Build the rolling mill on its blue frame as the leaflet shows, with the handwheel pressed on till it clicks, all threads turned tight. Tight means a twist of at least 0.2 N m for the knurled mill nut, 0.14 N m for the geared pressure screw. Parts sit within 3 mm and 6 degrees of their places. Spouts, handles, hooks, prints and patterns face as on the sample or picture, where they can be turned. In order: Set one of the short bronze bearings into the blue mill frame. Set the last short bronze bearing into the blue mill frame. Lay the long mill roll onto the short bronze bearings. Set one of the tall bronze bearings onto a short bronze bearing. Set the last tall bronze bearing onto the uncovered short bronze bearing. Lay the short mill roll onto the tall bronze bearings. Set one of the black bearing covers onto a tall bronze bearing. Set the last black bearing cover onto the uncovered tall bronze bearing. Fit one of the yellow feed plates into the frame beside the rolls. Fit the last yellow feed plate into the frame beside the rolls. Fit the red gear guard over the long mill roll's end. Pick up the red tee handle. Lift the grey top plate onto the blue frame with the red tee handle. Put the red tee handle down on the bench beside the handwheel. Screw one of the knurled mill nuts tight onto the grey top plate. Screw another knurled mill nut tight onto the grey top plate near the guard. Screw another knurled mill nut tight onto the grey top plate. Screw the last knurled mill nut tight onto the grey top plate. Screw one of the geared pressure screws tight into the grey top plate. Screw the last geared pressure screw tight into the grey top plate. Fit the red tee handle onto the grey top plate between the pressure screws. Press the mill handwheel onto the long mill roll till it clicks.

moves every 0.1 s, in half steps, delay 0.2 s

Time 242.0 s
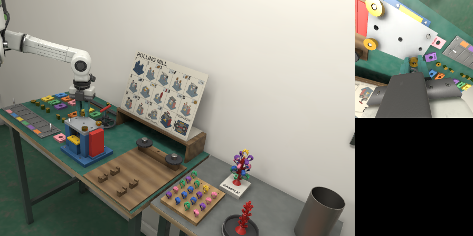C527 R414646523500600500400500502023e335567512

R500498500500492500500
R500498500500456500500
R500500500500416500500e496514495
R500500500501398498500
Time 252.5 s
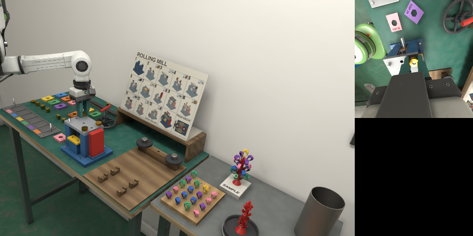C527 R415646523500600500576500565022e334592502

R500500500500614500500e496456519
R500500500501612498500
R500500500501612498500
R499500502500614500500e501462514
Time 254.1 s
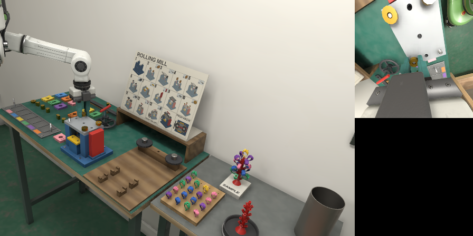C527 R414647523500600500412500453022e335568511

R500500500500606500511
R500500500500566500500
R500500500500524500500
hold
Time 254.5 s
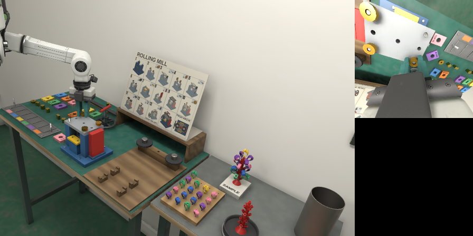C527 R414647523500600500402500518022e335568511

hold
hold
hold
hold
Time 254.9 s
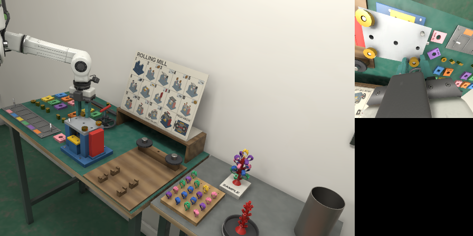C527 R414647523500600500403500522033e335568512

R500500500500456500500
R500500500500414500500
R500500500500396500500
R501500498500394500500
R501498498500394500500
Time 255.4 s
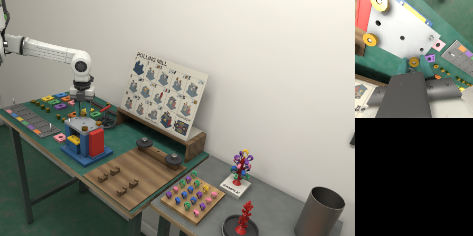C527 R414647523500600500402500482033e335570511

R500498500500394500500e496526491
R500500500500394500500
R498500499500394500500
R500500500500394500500e497528489
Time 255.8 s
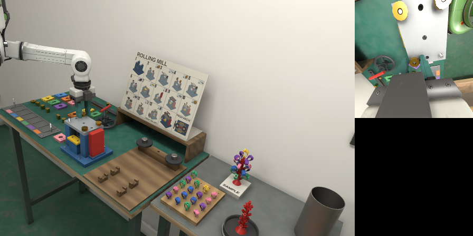C527 R415647523500600500443500418033e334577509

R500500500500394500500
R500500500500394500500
R501500498500394500500
R501498498500394500500e504534486
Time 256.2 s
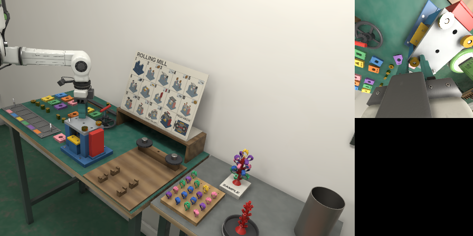C527 R414647523500600500518500402033e333583506

R500498500500394500500
R498500499500394500500
R500500500500394500500e508538484
R500500500500394500500e507528488
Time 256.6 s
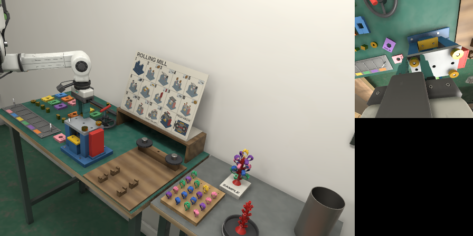C527 R414647523500600500583500444033e334591503

R500500500500394500500e505510496
R500500500500394500500e504506498
R501500498500396500500e503502499
R501500498498396499500e499496502
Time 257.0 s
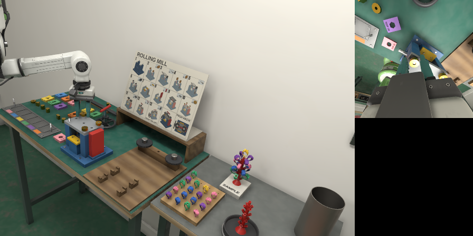C527 R414647523500600500598500519033e335597500

R500498500500394500500e500500500
R500498500500394500500e501504498
R501500498500402500500e501504498
R498500499500438500500
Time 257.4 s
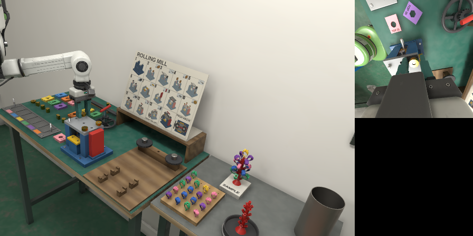C527 R415647523500600500557500582033e335597500

R500500500500476500500
hold
R500500500500500500467
hold
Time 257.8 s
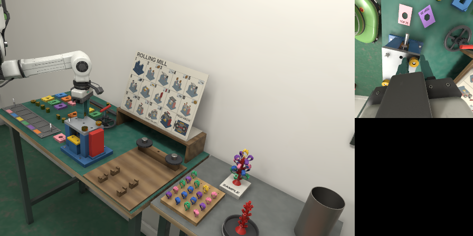C527 R415647523500600500522500598033e336599499

hold
hold
hold
hold
hold
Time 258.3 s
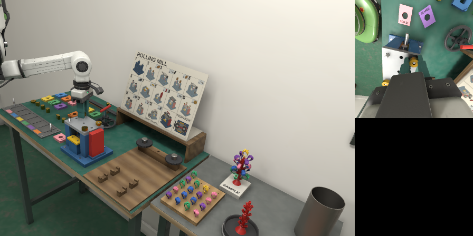C527 R414647523500600500522500597022e336599499

hold
R500498500500544500500e494478510
R500498500500588500500
R500498500500606500500e490456520
R500498500500608500500
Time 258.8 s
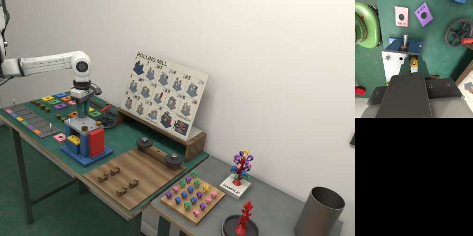C527 R414647523500600500551500586022e335595501

R500498500500608500500e493458519
R500498500500608500500
R500498500500608500500
R500498500500608500500e498462515
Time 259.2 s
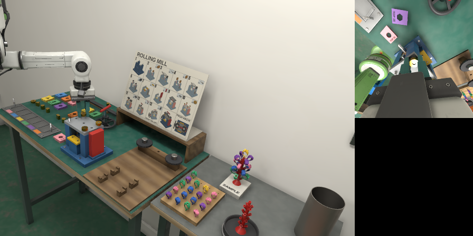C527 R414647523500600500594500533022e334588504

R500498500500608500500
R500498500500606500500
R500498500500606500500e500466512
R500498500500608500500
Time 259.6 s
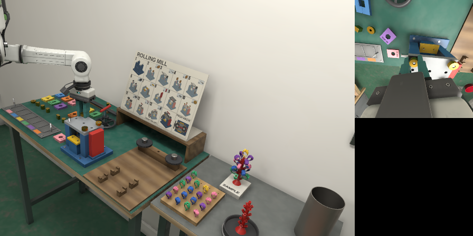C527 R415647523500600500589500455022e334581507

R500498500500608500500
R500498500500608500500e505470510
R500498500500608500500
R500498500500608500500
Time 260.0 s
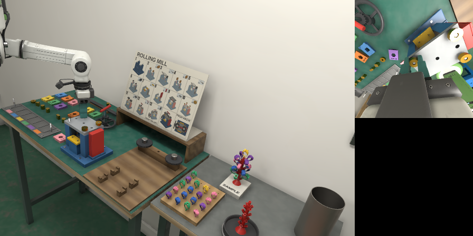C527 R415647523500600500531500405022e334574509

R500498500500606500500e506472509
R500498500500606500500
R500498500500608500500e498502499
R500498500500604500500
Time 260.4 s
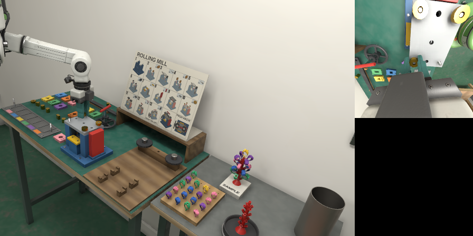C527 R415647523500600500445500416022e335567512

R500498500500576500500
R500498500500546500500
R500498500500532500500
R500498500500530500500
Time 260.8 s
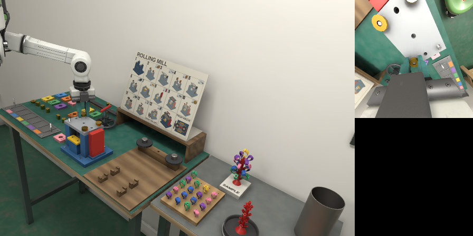C527 R414647523500600500410500457022e335568511

R500498500500530500500
R500498500500530500500
R500498500500530500500e499510497
R500498500500530500500e497524493
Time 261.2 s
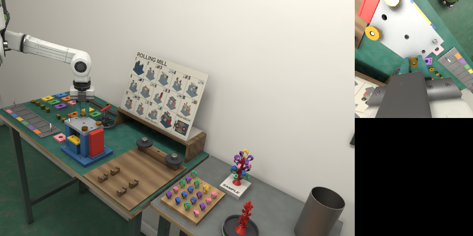C527 R414647523500600500402500481022e335566512

R500498500500530500500
R500498500500530500500
R500498500500530500500
R500498500500528500500
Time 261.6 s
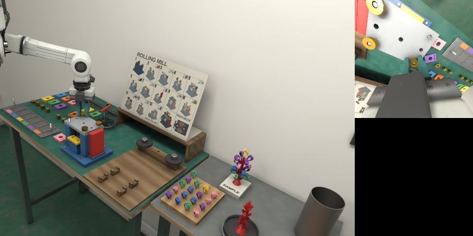C527 R414647523500600500400500500022e335569511

R500498500500528500500
R500498500500530500500
R500498500500532500500
R500498500500530500500
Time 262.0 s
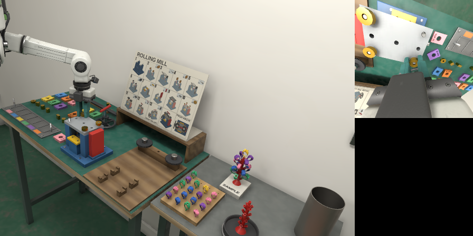C527 R414647523500600500403500524022e335568511

R500500500500500500500
hold
hold
hold
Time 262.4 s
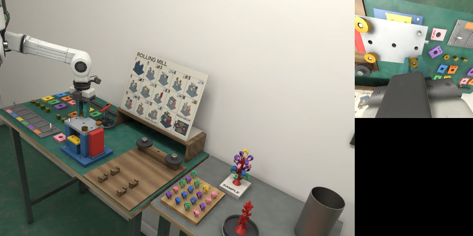C527 R414647523500600500405500531022e335568512

hold
R500500500500500500500
R500500500500514500500
R500500500500526500511
R500500500500522500500
hold
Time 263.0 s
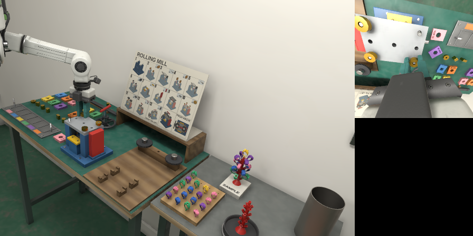C527 R415647523500600500407500536022e335567512

hold
R499500497500504500500
hold
R500496500
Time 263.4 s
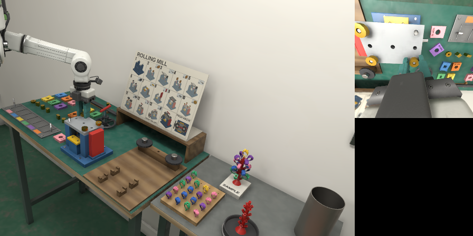C527 R415647523500600500409500541032e335567512

R500482500e495504497
R503466499500496500500e496510495
R522466495501480498500e512512503
R546474493501460498500
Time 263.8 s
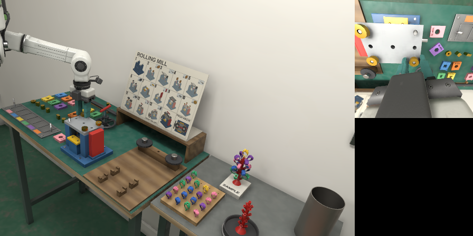C527 R415645523500600500409500542033e334568511

R566488491501442498500
R577496488503432499495
R583502487503430499500
R581506486502430497500
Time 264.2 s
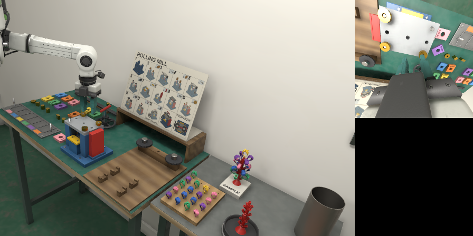C527 R423640521501600500401501517033e341570514

R580508488502428497500e573524514
R580510488502428497500e575522511
R582512489502428497500e576526506
R581512486501428494500e576528502
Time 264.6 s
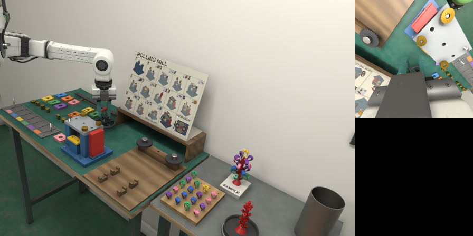C527 R440641519501600502406502465028e357576518

R580512488501430494500
R580514488501430494500
R580516488500428496500
R580516488500428496500
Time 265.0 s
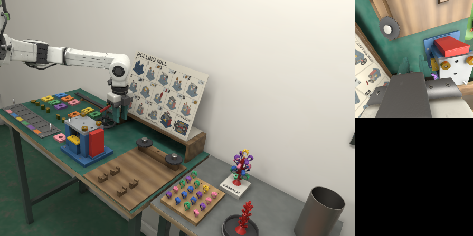C527 R458644516503600505437505423028e374582518

R580518488501430494500e575518485
R578520487502430492500
R577522488500430493500
R577522488500428493500
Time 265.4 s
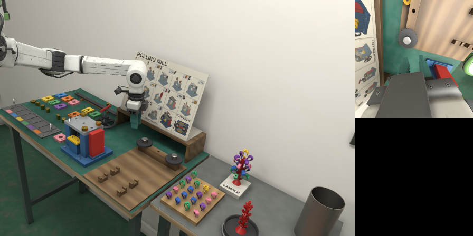C527 R477648513503600507491507401028e395588514

R577524488501428491500
R577528488501430491500e571512468
R574534489501430491500e573508465
R572536490501430491500
